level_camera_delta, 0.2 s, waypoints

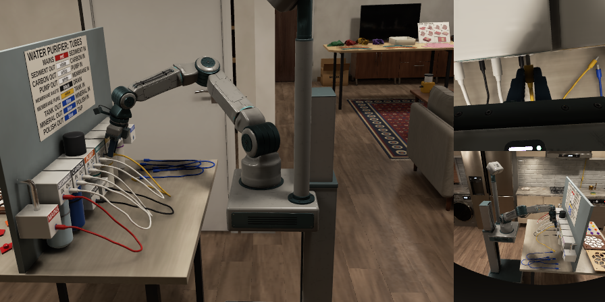R -456 569 1637, -32 95 4, 10 0 99, 13. Base. Camera 768, -1 33 94, 100 4 0

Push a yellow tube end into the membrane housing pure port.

R490500501500500500487 B500500500
